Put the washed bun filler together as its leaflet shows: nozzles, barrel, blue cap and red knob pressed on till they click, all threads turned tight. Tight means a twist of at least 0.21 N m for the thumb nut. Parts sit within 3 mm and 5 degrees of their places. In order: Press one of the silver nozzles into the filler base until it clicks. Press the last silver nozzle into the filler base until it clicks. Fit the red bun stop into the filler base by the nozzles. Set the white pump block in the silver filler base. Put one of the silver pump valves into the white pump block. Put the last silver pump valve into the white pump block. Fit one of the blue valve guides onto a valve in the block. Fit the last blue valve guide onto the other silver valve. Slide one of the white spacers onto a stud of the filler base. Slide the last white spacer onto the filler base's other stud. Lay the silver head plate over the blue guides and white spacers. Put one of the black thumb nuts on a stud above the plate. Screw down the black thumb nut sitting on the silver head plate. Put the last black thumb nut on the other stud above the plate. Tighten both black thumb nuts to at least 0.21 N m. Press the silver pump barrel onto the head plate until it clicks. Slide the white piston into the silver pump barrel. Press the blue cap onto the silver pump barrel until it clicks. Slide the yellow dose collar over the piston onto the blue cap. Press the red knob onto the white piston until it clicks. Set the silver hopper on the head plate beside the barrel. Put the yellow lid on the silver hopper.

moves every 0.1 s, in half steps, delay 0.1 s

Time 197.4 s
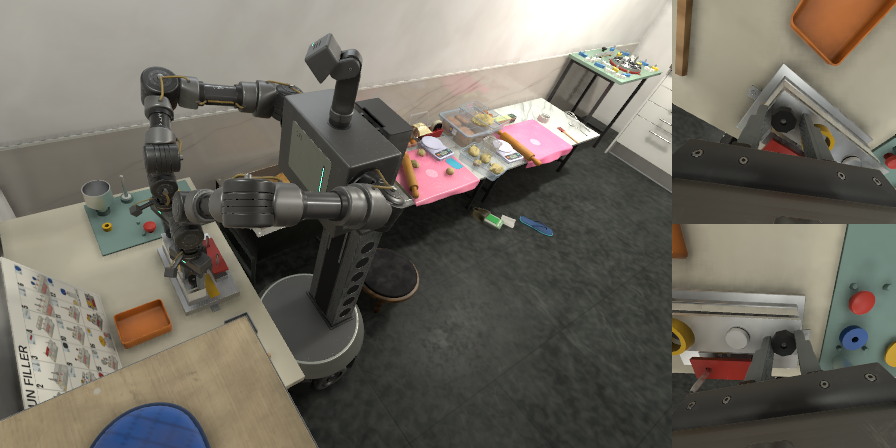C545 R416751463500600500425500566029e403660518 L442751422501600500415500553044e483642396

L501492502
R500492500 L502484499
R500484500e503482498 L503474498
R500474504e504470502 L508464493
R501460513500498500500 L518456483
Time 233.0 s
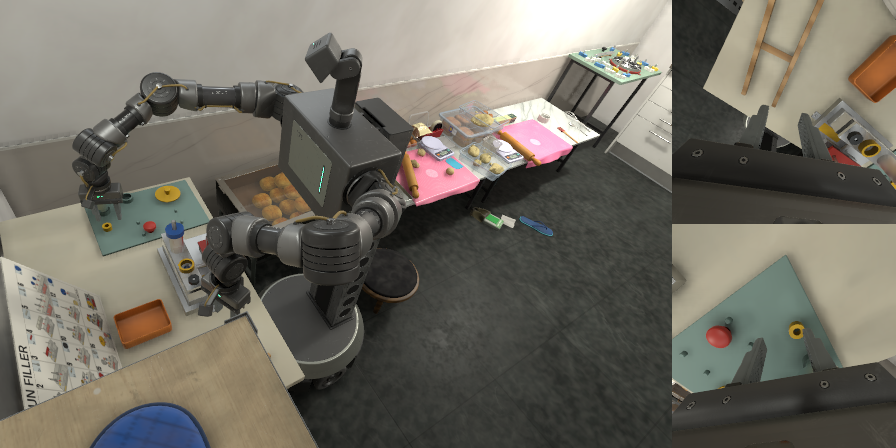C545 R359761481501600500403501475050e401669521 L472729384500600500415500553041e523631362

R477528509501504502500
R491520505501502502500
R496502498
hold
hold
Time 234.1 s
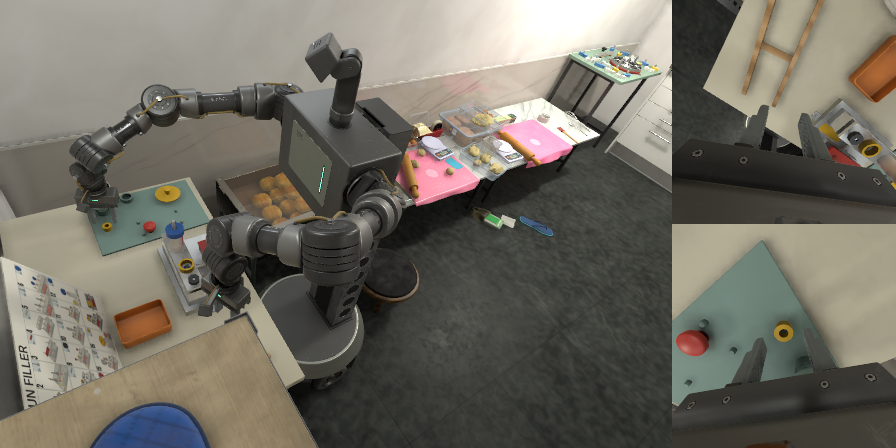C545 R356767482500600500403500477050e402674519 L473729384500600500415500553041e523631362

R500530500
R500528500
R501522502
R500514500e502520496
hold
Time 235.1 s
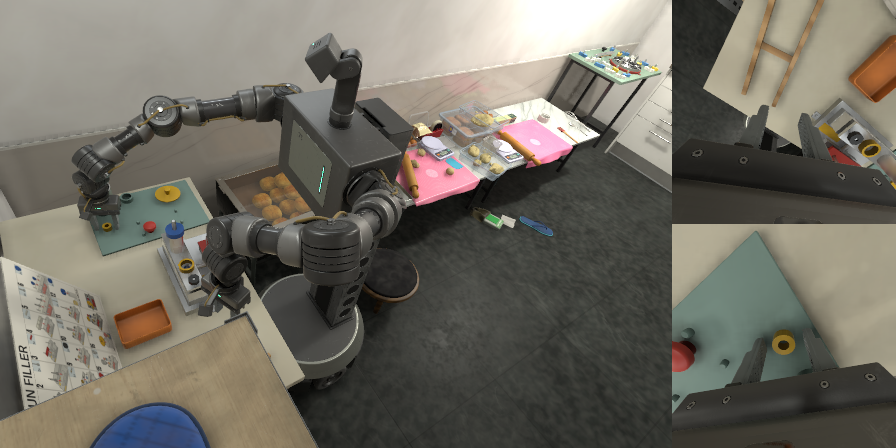C545 R356774482500600500403500477034e403681517 L473729384500600500415500553041e523632362

R500500500500500500460
hold
hold
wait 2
R500492500
R501482502
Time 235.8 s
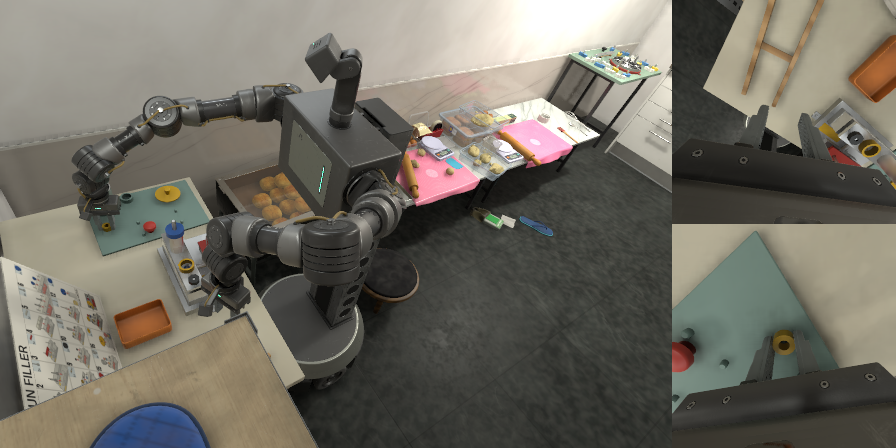C545 R356773482500600500403500477027e403680517 L472729384500600500415500553041e523632362

R503464501
R508450498
R518436492
R530428484
R548426479
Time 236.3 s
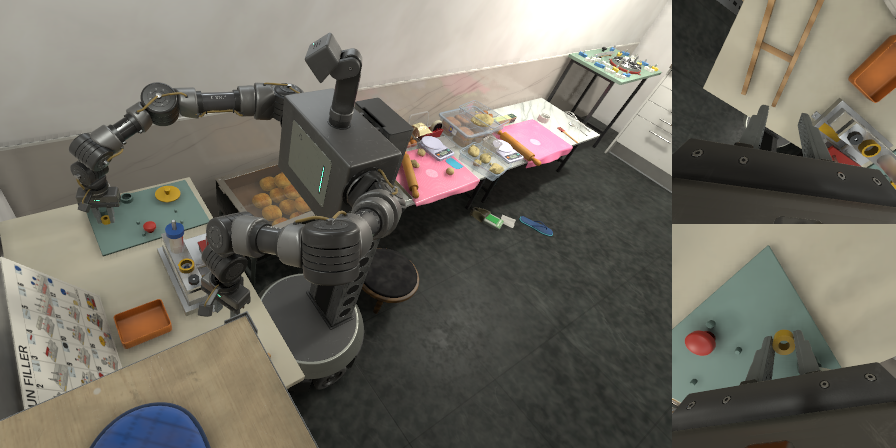C545 R360759480499600500403499477027e401670522 L472729384500600500415500553041e523632362

R563430472
R575436465
R583438460e506442503
R588440460e510440494
R589440459e516432488
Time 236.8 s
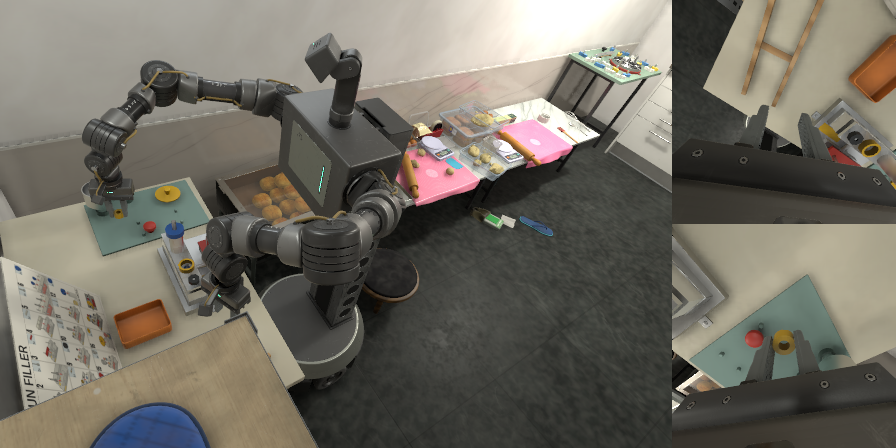C545 R378744472499600500403499477027e401656526 L472730384500600500415500553041e523632362

R590440456e520436479
R589442459e524436474
R589442459e526442473
R588442457e527448470
R588440457e533442466
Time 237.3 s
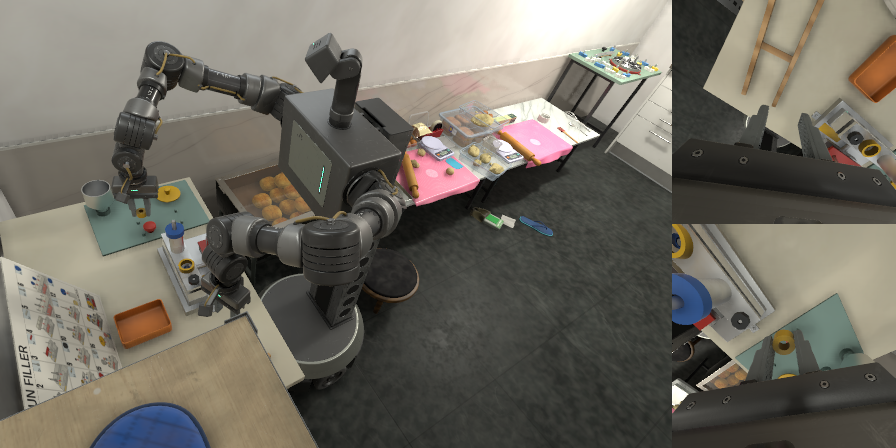C545 R401729461499600500403499477027e407641520 L473729384500600500415500553041e523632362

R587442458e537444464
R582450461e533458466
R573462466e528472469
R556474474
R540486481
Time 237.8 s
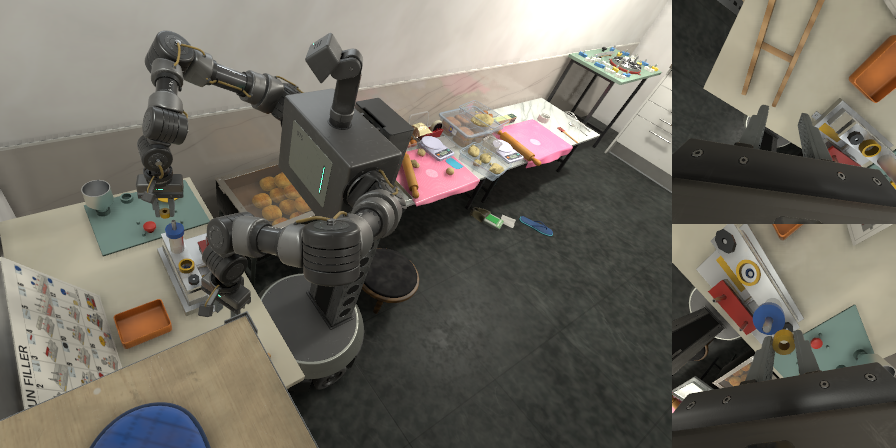C545 R420717452499600500403499477027e415630511 L473730384500600500415500553041e523632362

R522496490
R511504496
hold
hold
hold
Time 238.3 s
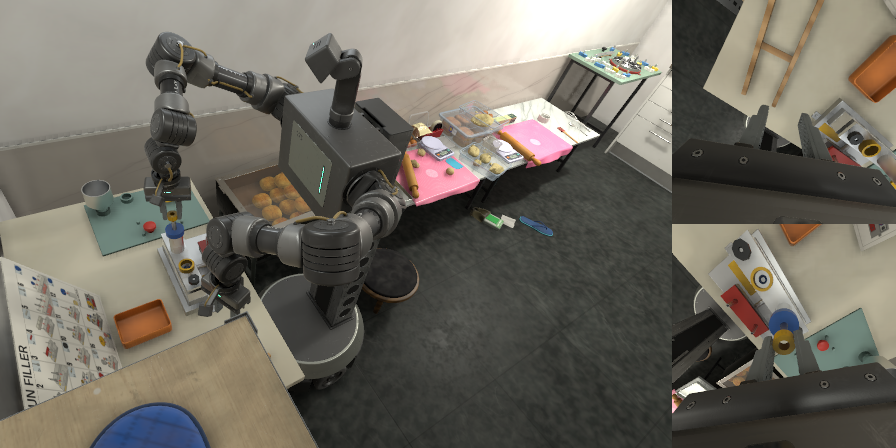C545 R423717451500600500403500477027e416630509 L473729384500600500415500553041e523632362

R500504500
R500508500
R500514500
R500520500
R500528500
R500534500
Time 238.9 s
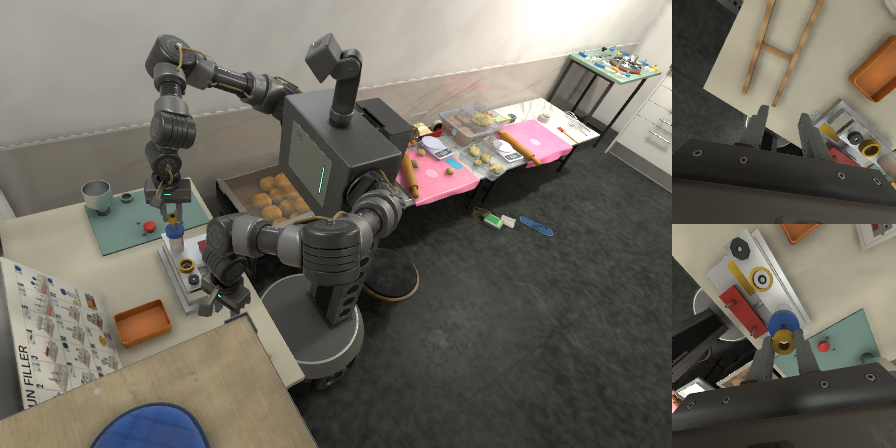C545 R423721451500600500403500477027e415633509 L473729384500600500415500553041e523632362

R501536502
R501534502
R500522500
R500514500
hold
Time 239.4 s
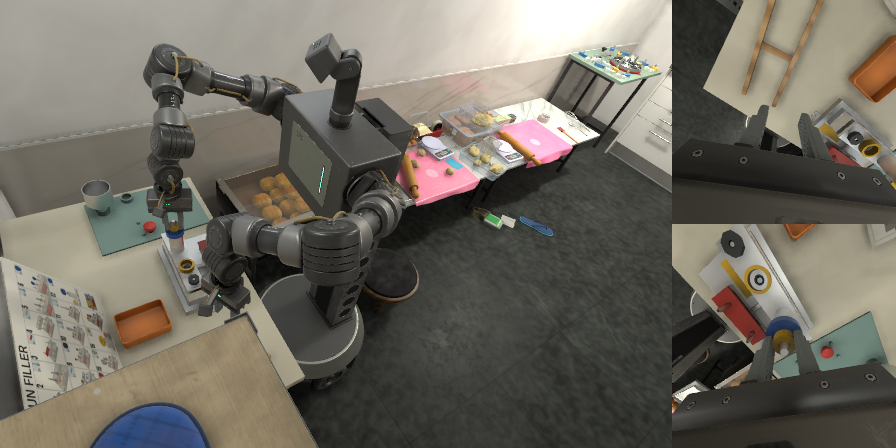C545 R423729450500600500403500477027e413638507 L472729384500600500415500553041e523632362

hold
R500502500500500500521
hold
hold
hold
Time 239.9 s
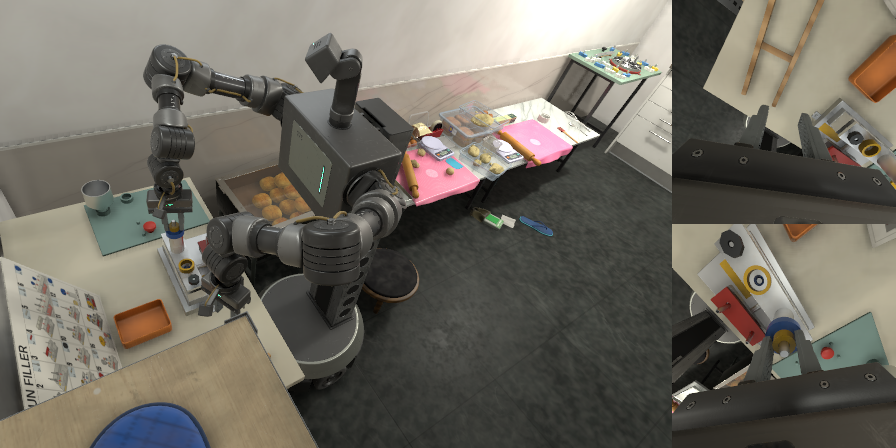C545 R423729450500600500403500477048e413638507 L473730384500600500415500553041e523632362

hold
hold
R501498502
R501492502
R500482500
R498468501
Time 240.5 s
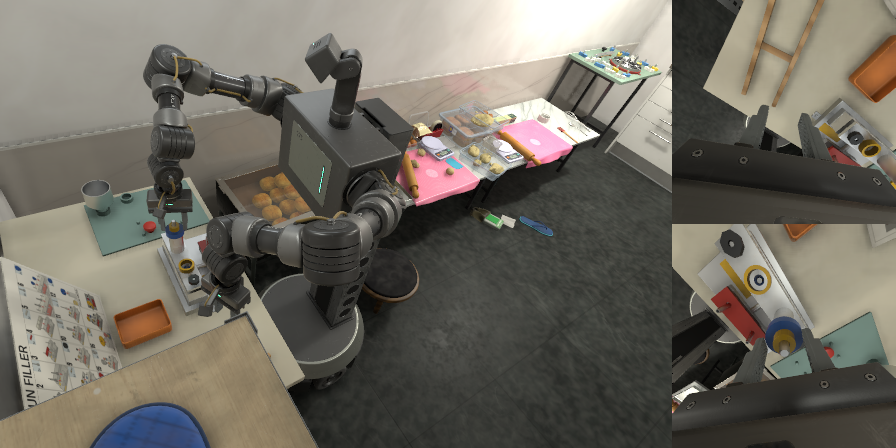C545 R423727451500600500403500477048e413637508 L472729384500600500415500553041e523632362

R496460505
R488464514e503472521
R479476524499500498503e497478527
R466506536
R456532547500500500505
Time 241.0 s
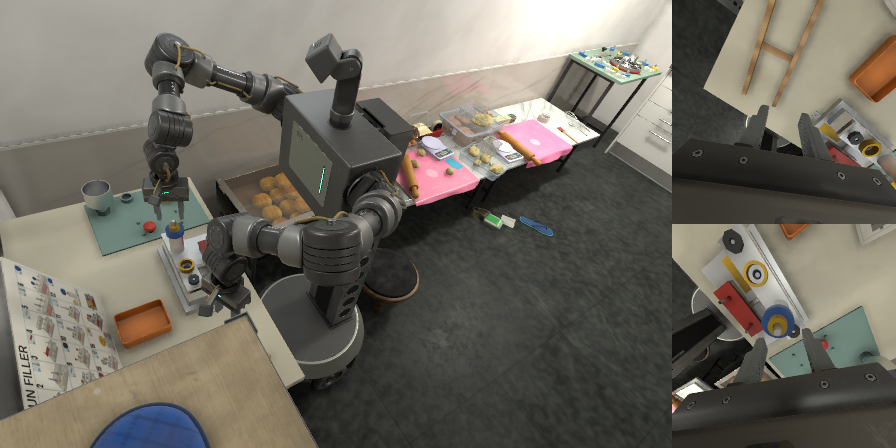C545 R419721455500600500403500477051e413633514 L473729384500600500415500553041e523632362

R447558557
R442572560
R442580562
R442578562500500500505
R442578562e475544548
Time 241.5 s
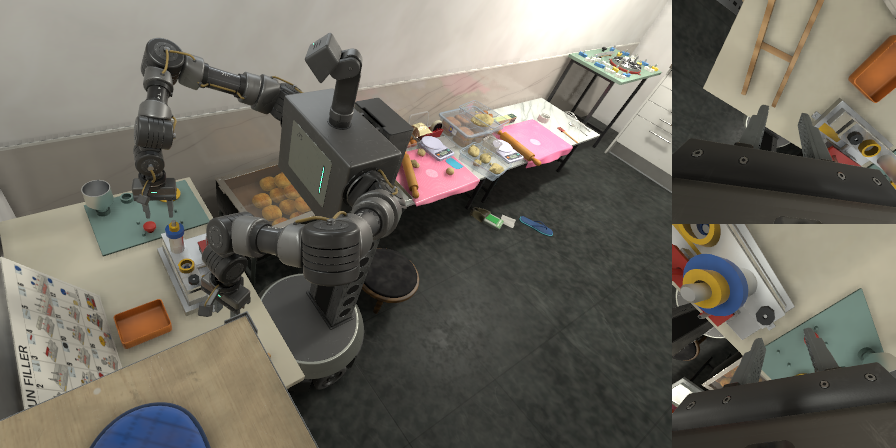C545 R405739470500600500403500477058e404645526 L473729384500600500415500553041e523632362

R441578561e478544545
R445576556
R452574552
R462562541
R472550531500502500503
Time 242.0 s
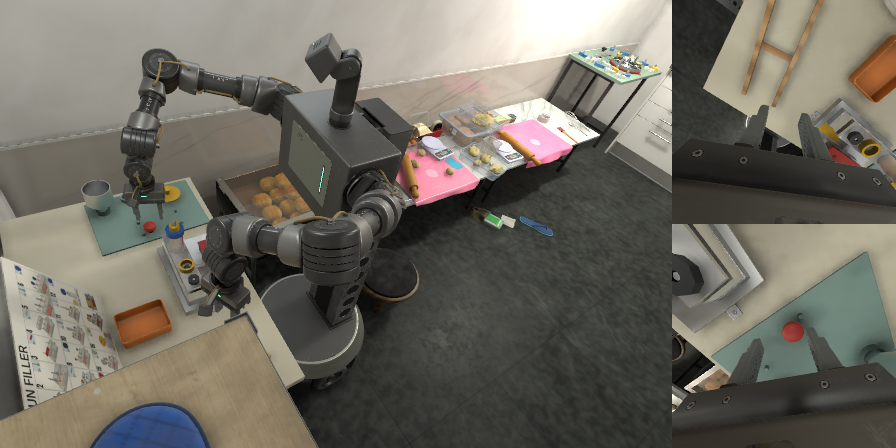C545 R391759484500600500403500477058e399657536 L472729384500600500415500553041e523632362

R484534516
R494522506
hold
R500502500
hold
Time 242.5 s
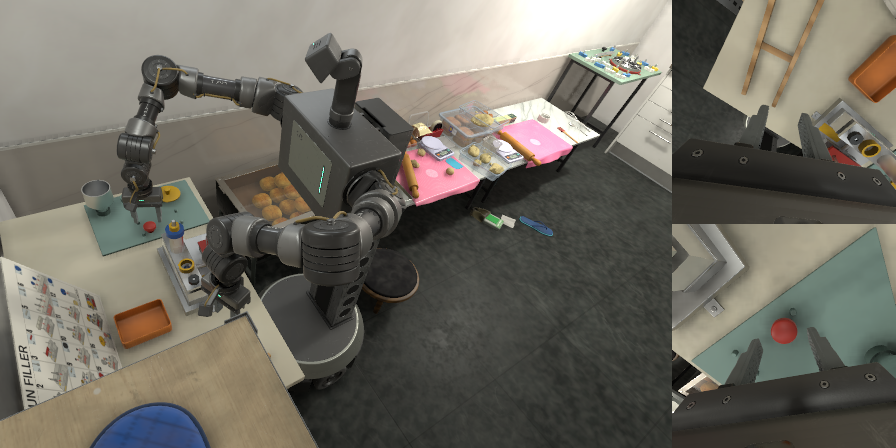C545 R389763486500600500402500478061e398660537 L473729384500600500415500553041e523632362

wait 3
R501504502
R501510502
R501520502
R500528500
R500532500
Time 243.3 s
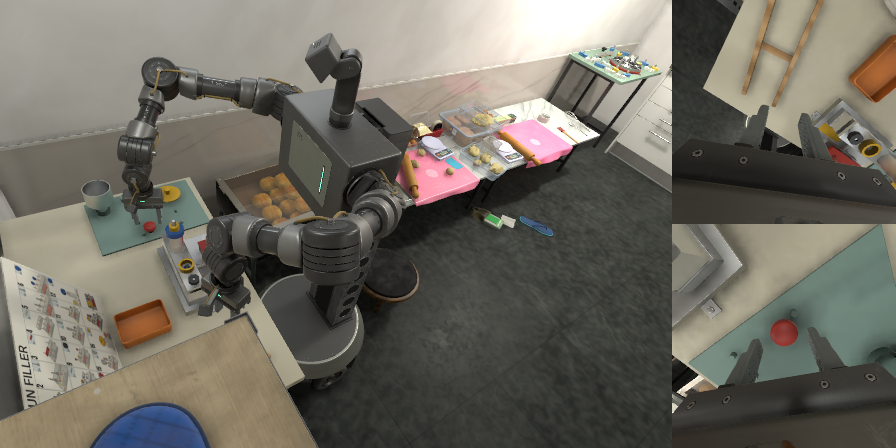C545 R389768486500600500402500478061e398663536 L473729384500600500415500553041e523632362

R500532500
R500524500
R500516500
hold
hold
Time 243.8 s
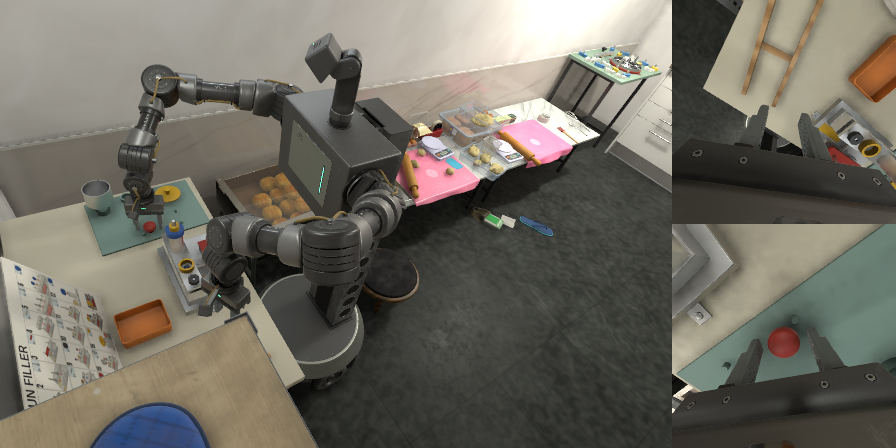C545 R389772486500600500402500478061e398667535 L473729384500600500415500553041e523632362

hold
R500500500500500500460
R500502500500500500460
R501502502500500500460
R501500502500500500460
R500500500500500500490
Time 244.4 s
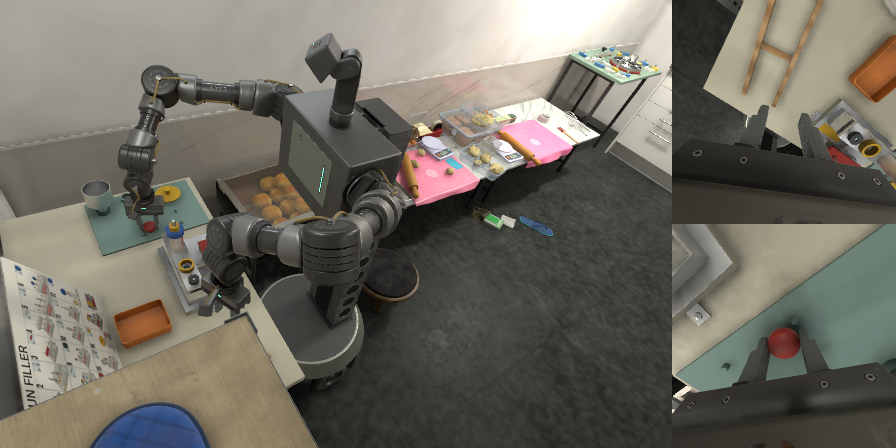C545 R389772486500600500402500478038e398667535 L473729384500600500415500553041e523632362

R500500500500500500490
R500500500500500500490
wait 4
R502492499
R503484498
R508468490
R516456484
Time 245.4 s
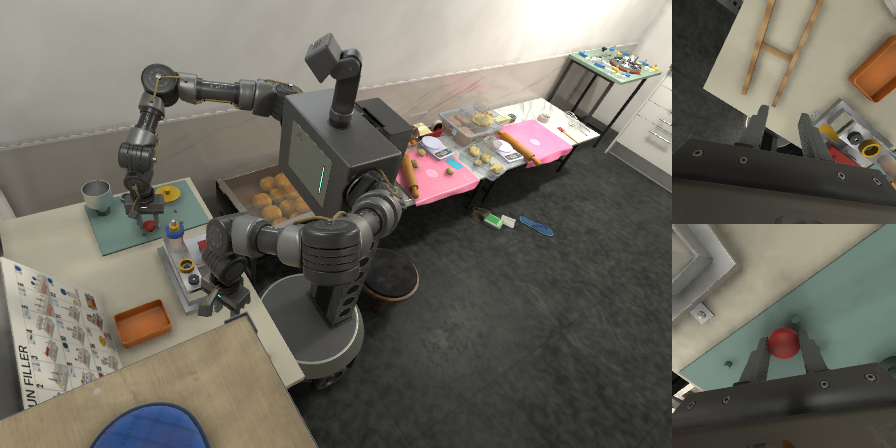C545 R390769485500600500402500478038e398665536 L472729384500600500415500553041e523632362

R526438473
R532426467
R540418458
R546418452
R548416448
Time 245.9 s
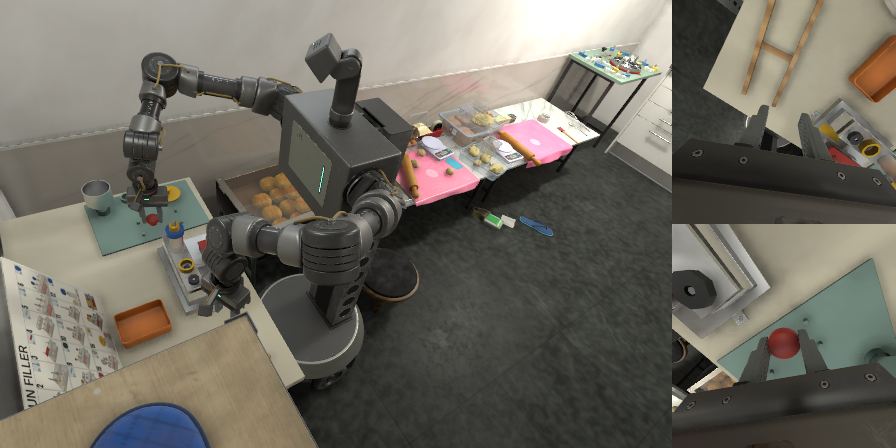C545 R400749475500600500402500478038e400654531 L473729384500600500415500553041e523632362

R548416451e523440461
R548416451
R548416451
R549416450
R548418451e537442460
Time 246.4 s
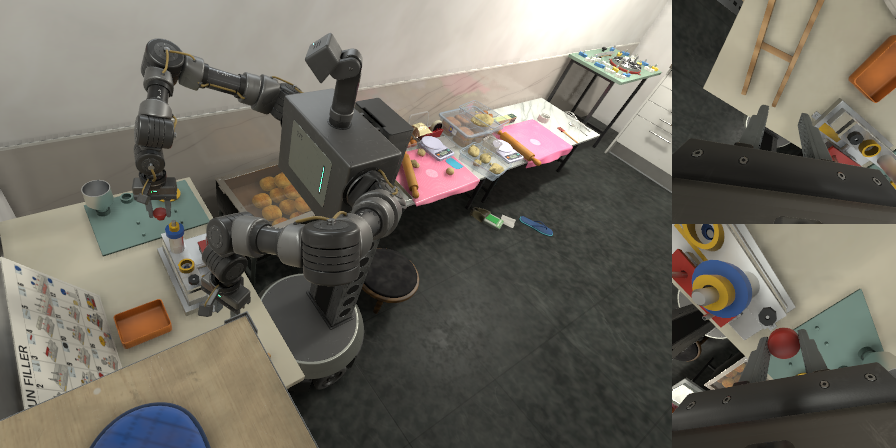C545 R412727462500600500402500478038e407640521 L473729384500600500415500553041e523632362

R548420451e547430458
R544428453e547436461
R538446459
R530468468
R520490479
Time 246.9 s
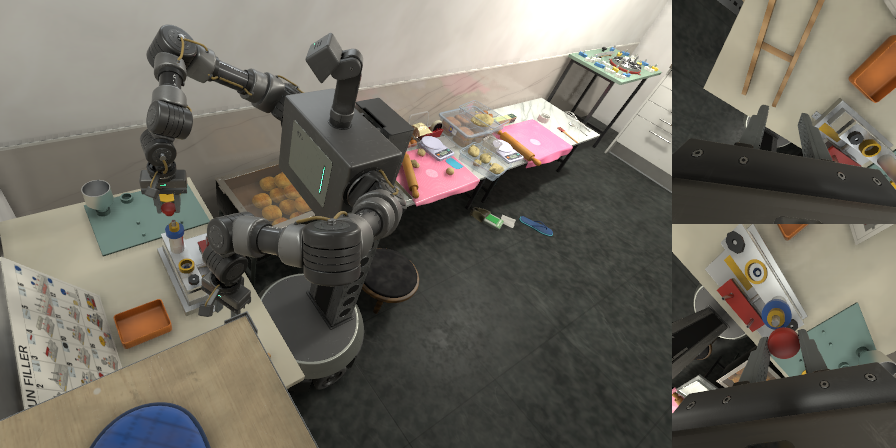C545 R422714452500600500402500478038e416627512 L473729384500600500415500553041e523632362

R511502487
R506510494
R502512499
hold
hold
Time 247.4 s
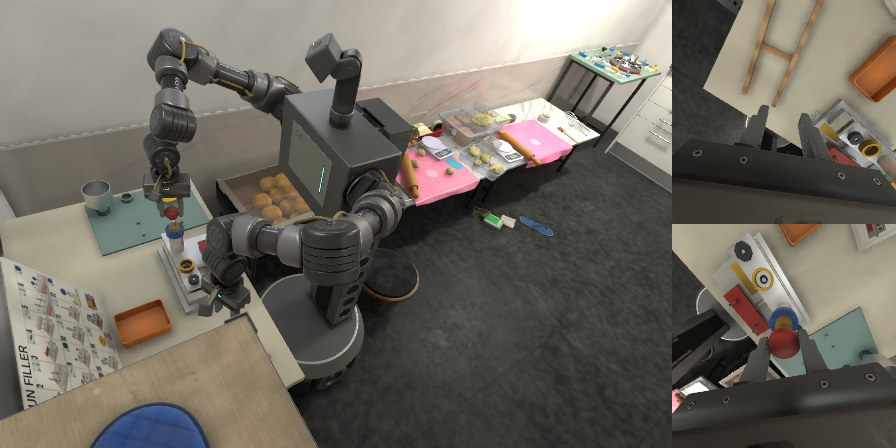C545 R423715451500600500402500478038e417628510 L473729384500600500415500553041e523632362

R500500500
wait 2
R501504502
R501508502
R502516499
R502520499
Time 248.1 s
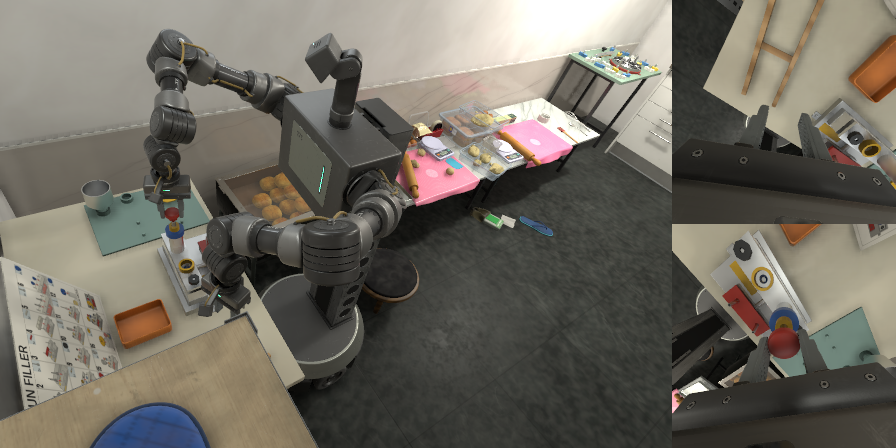C545 R423718451501600500402501478038e416629510 L473729384500600500415500553041e523632362

R500522500
R500522500
R500516500
R500510500
R500504500
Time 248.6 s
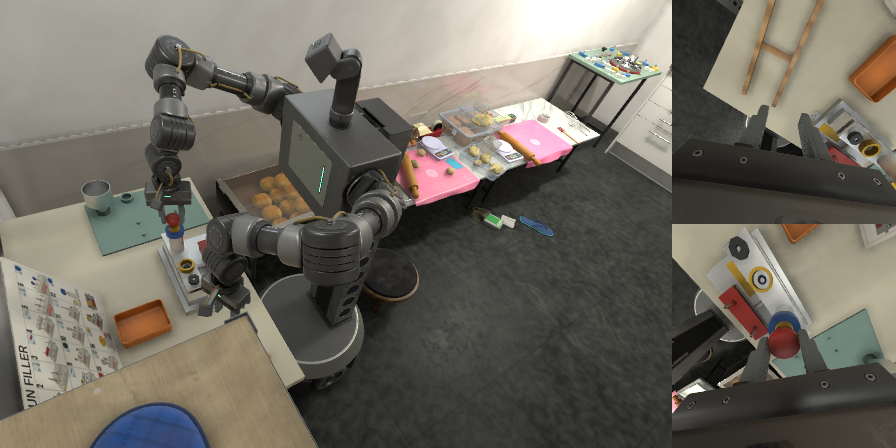C545 R423721451500600500402500478038e415632509 L473729384500600500415500553041e523632362

hold
hold
R500506500
R500510500
R500514500
R500518500
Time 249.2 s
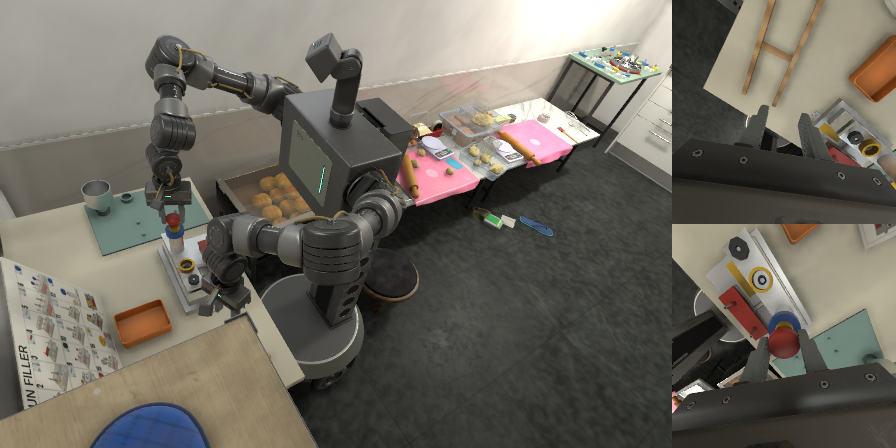C545 R423721451500600500402500478038e415633509 L473729384500600500415500553041e523632362

R500522500
R500522500
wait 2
R498514501
R498508501502498499510
R500506500502498499507
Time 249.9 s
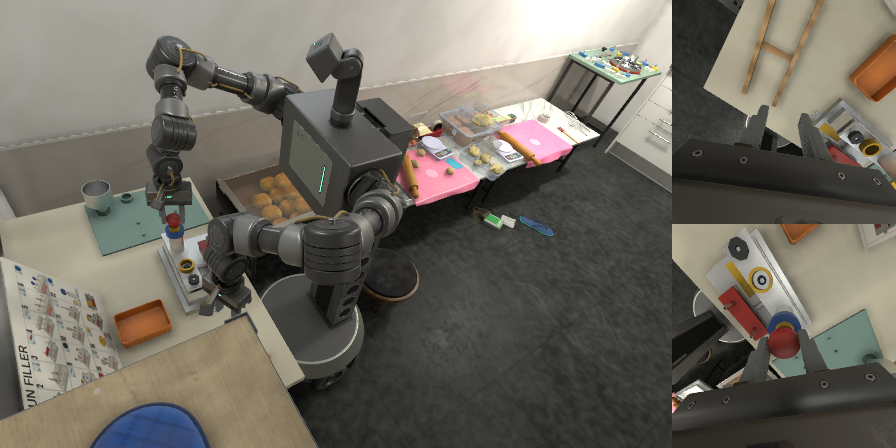C545 R423722451500600500402500478038e415633509 L473729384500600500415500553041e523632362

R500506500500500500500
hold
hold
R500502500
R500510500
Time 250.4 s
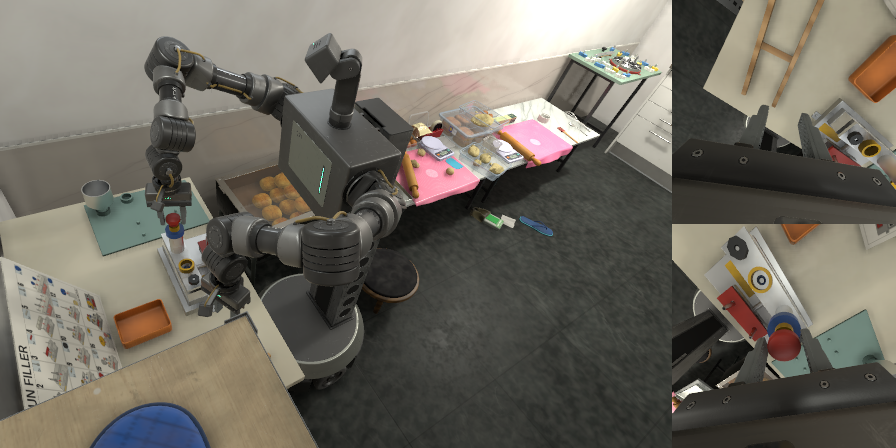C545 R423723451500600500402500478045e415633509 L473729384500600500415500553041e523632362

R500522500
R500530500e498512492
R503530501
R503526501
R501522502
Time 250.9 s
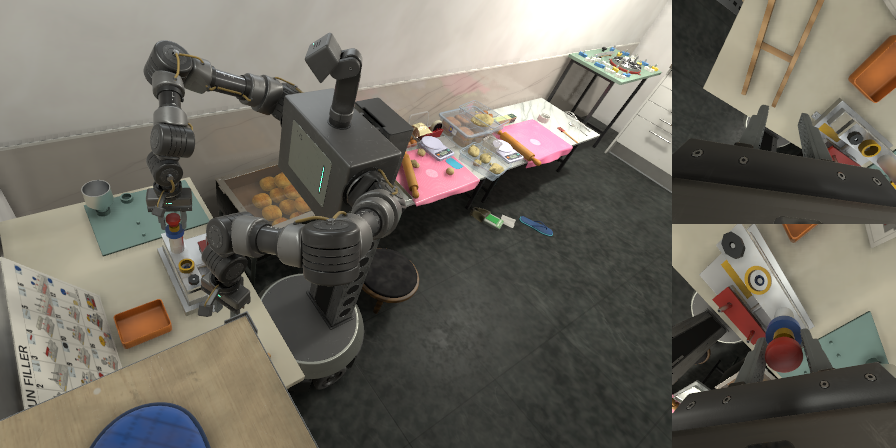C545 R424729451500600500403500478045e414637507 L472729384500600500415500553041e523631362

R500518500
R500522500
R500524500
hold
hold
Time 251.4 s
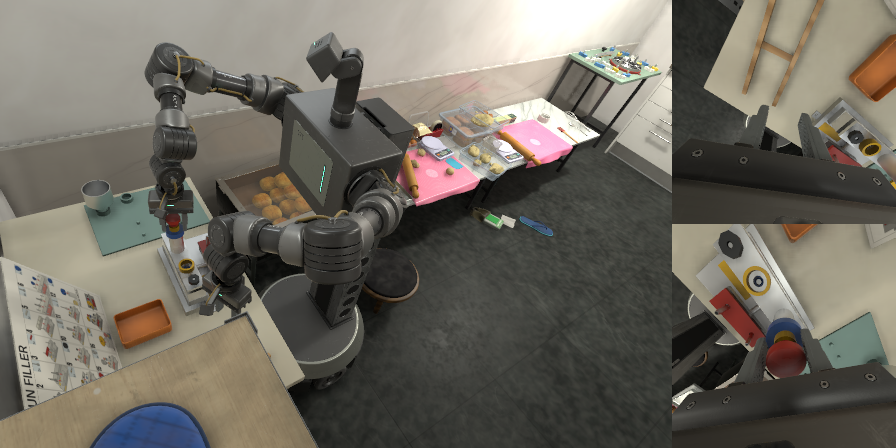C545 R424729450498600499403498478045e414637507 L473729385500600500415500553041e523632362

R498510501
R498496501501500495515
R500490500
R500484500501500497500
R502474503
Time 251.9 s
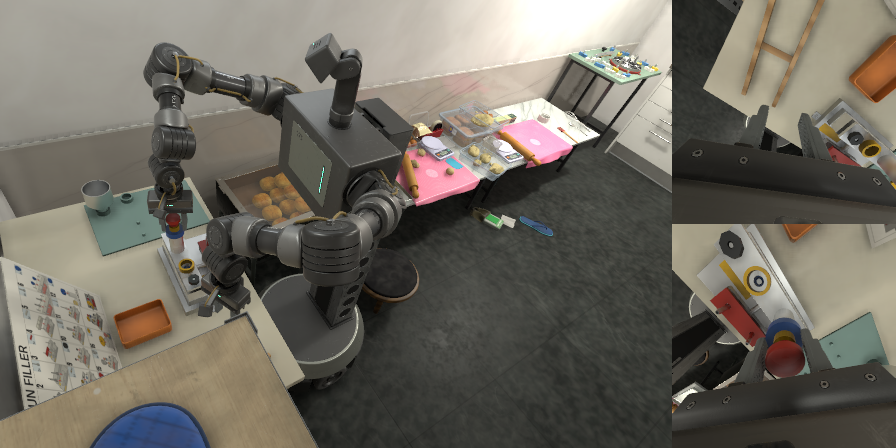C545 R423728450500600500403500478060e414636507 L472730384500600500415500553041e523632362

R501464502
R500454500
R500446500
R493446504
R486452511500500500504
